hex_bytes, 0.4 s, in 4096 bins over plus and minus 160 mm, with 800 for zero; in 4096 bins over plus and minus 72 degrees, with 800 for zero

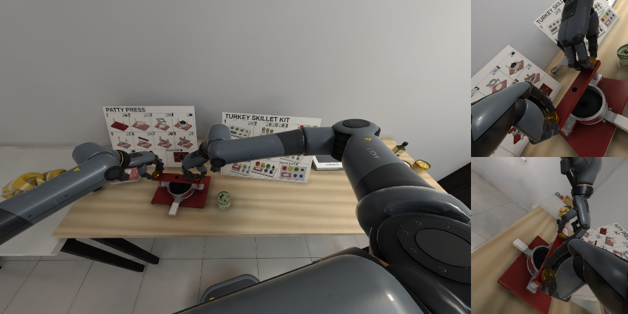R -155 520 362, 0 100 -1, -100 0 7, 20, tips 16 28 123, 25 65 124, 6 66 124, -14 43 56. L -327 517 377, 2 100 1, -48 2 -88, 20, tips 18 -29 123, 25 -66 125, 6 -64 124, -14 -43 56. Base. Camera 645, 0 74 67, 100 0 0

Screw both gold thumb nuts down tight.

7FE7F97FE8037FA8E4F178008008008008008008008008008008008008008008017FB7F9945F2D7F480580C800800800800800800800800800800800800
